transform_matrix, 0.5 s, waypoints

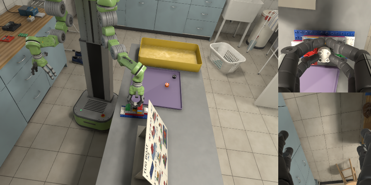R 427 -167 107, 0 0 -100, 0 100 0, 126, tips 18 -74 147, 18 74 147, -18 74 147, -18 -74 147. L 505 532 108, 19 4 -98, 20 -98 0, 0, tips 18 9 143, 18 -7 143, -18 -18 146, -18 17 146. Base. Camera 1301 673 1044, -69 -11 -71, -24 97 8
right matrix: -1.000 0.000 -0.002 0.427 0.000 1.000 -0.001 -0.167 0.002 -0.001 -1.000 0.107; gripper: 0.126; thumb: 0.018 -0.074 0.147; index: 0.018 0.074 0.147; middle: -0.018 0.074 0.147; ring: -0.018 -0.074 0.147
left matrix: 0.962 0.200 0.186 0.505 0.196 -0.980 0.040 0.532 0.190 -0.002 -0.982 0.108; gripper: 0.000; thumb: 0.018 0.009 0.143; index: 0.018 -0.007 0.143; middle: -0.018 -0.018 0.146; ring: -0.018 0.017 0.146
base: 0.000 0.000 0.000

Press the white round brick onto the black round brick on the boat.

right matrix: -1.000 0.000 -0.002 0.427 0.000 1.000 0.000 -0.168 0.002 0.000 -1.000 0.107
left matrix: 0.963 0.199 0.184 0.504 0.196 -0.980 0.037 0.531 0.187 0.000 -0.982 0.089; gripper: 0.001; thumb: 0.018 0.009 0.144; middle: -0.018 -0.007 0.142; ring: -0.018 0.006 0.142
